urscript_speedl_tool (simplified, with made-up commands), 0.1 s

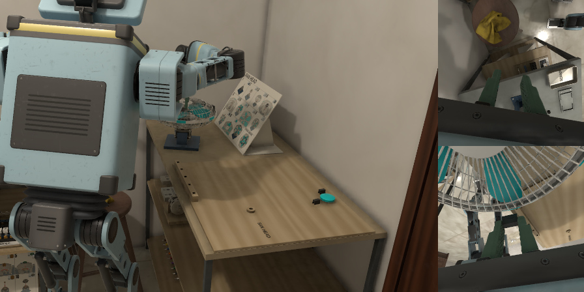R -113 540 1750, -1 91 -42, 100 1 -2, 23. L -569 515 1766, 0 100 0, -26 0 -97, 32. Base. Camera 754, 3 37 93, 100 -7 0

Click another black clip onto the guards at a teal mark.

right: speedl(in_tool([0.000, 0.000, 0.000, 0.00, 0.00, 0.00]), a=5)
right: rq_move(255)
left: speedl(in_tool([0.000, 0.000, 0.000, 0.00, 0.00, 0.00]), a=5)
left: rq_move(180)
set_base([0.000, 0.000, 0.00])
